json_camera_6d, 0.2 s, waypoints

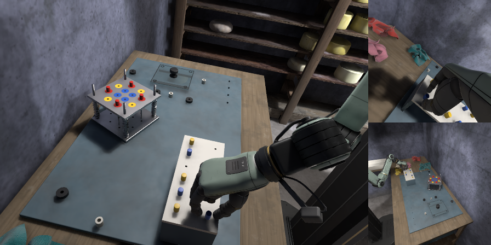R 52 190 524, -20 74 65, -98 -21 -6, 10, tips 20 35 149, 21 76 150, 8 52 89, -14 49 79. Base. Camera 1493, 12 -75 -66
{"arm": {"position": [0.052, 0.190, 0.524], "rotation": [-0.096, 0.643, -0.760, -0.975, -0.213, -0.057], "gripper": 0.010, "thumb": [0.020, 0.035, 0.149], "index": [0.021, 0.076, 0.150], "middle": [0.008, 0.052, 0.089], "ring": [-0.014, 0.049, 0.079]}, "base": [0.000, 0.000, 0.000]}

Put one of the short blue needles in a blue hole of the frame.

{"arm": {"position": [0.052, 0.190, 0.524], "rotation": [-0.096, 0.643, -0.760, -0.975, -0.213, -0.057], "gripper": 0.002, "thumb": [0.020, 0.042, 0.149], "index": [0.021, 0.070, 0.150], "middle": [0.007, 0.052, 0.090], "ring": [-0.014, 0.049, 0.079]}, "base": [0.000, 0.000, 0.000]}
